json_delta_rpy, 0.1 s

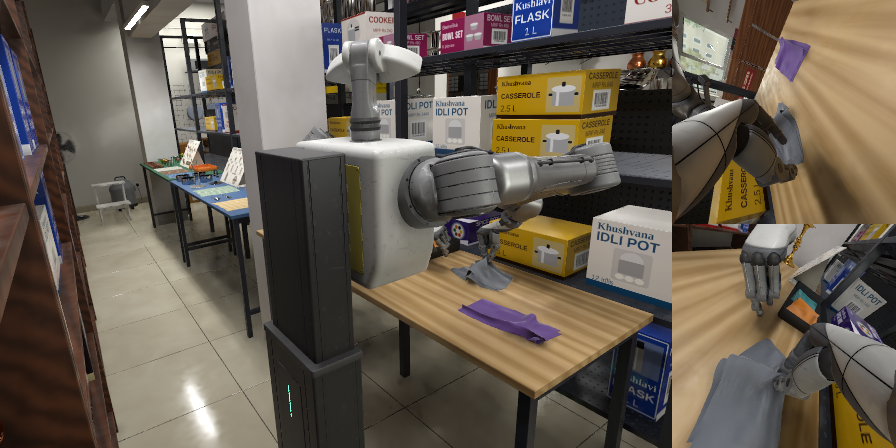R 625 128 64, -5 2 -100, 3 100 2, 0, tips 17 40 135, 18 55 136, 7 48 68, -11 46 61. L 531 250 78, 47 0 -88, 0 100 0, 21, tips 14 -25 134, 16 -77 136, 7 -47 80, -11 -43 71. Base. Camera -484 -735 597, 50 82 -28, 84 -54 -6

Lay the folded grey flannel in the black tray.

{"right": {"position": {"x": -0.4, "y": 1.5, "z": 3.2}}}
